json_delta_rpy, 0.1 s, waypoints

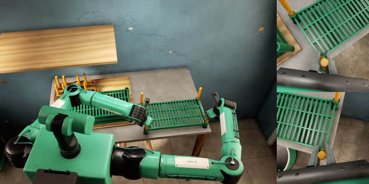R 517 -638 110, 35 26 -90, 59 -81 -1, 15. L 432 -287 111, 39 -21 -90, -51 -86 -1, 15. Base. Camera -440 -330 1363, 66 7 -75, 10 -99 0

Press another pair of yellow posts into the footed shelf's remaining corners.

{"right": {"position": {"x": 0.4, "y": -0.1, "z": -1.6}, "rotation": {"roll": -0.7, "pitch": 0.2, "yaw": 0.0}, "grip": 0.00}, "left": {"position": {"x": 0.2, "y": 0.0, "z": 0.6}, "rotation": {"roll": -0.8, "pitch": -0.5, "yaw": -0.1}, "grip": 0.00}, "base": {"forward": -0.3, "left": 0.4, "turn_left": 0.0}}
